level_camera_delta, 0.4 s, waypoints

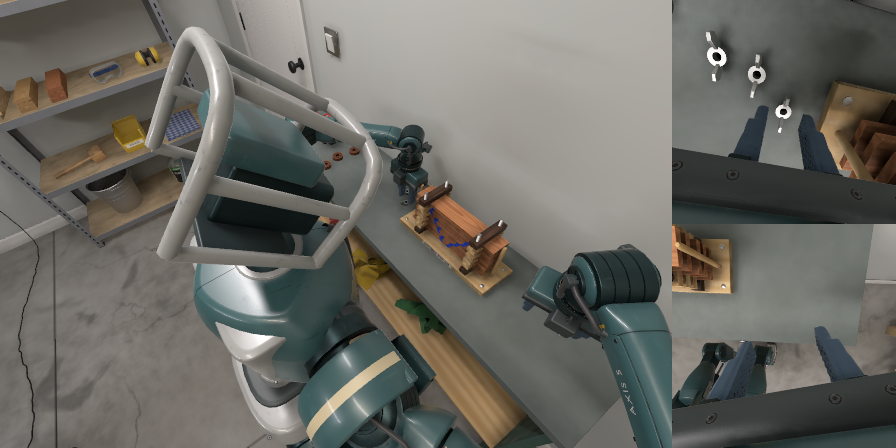R 303 532 211, 18 97 19, 74 0 -67, 64. L 145 712 691, 1 100 0, 53 0 -85, 34. Base. Camera 750, -8 76 64, 99 11 0

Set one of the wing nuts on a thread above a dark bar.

R500500500 L500524500500500500500
